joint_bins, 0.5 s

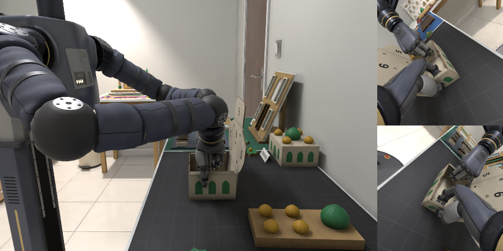R joints 62 40 -75 94 91 -68 -49, 490 -116 52, 1 -13 -99, -10 99 -13, 11, tips 15 36 122, 23 61 124, 5 62 123, -11 43 57, -21 41 51. L joints 49 34 -63 97 79 -63 -38, 480 41 43, 3 -3 -100, -4 100 -3, 3, tips 16 -38 123, 23 -57 123, 7 -56 122, -10 -44 55, -22 -41 51. Torso joints 677. Base. Camera 533 -797 378, -12 96 -24, 99 11 -2

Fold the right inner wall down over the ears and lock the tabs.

104 141 153 121 171 144 81 1 128 128 128 128 128 128 128 128 128 128 128 128 128 128 128 128 128 128 128 128 128 128 0 128 128 128 128 128 128 128 128 128 128 128 128 128 128 128 128 128 128 128
